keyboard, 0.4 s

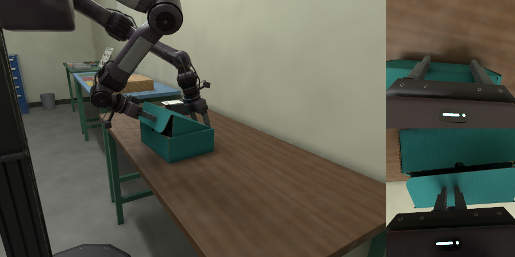R -159 290 965, 74 50 45, -52 0 85, 15. L 35 353 1086, 29 94 19, 55 0 -83, 85. Base. Camera 446, 0 33 94, 100 0 0

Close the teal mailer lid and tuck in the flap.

R> d4 r2 w2 i1 l1 x1
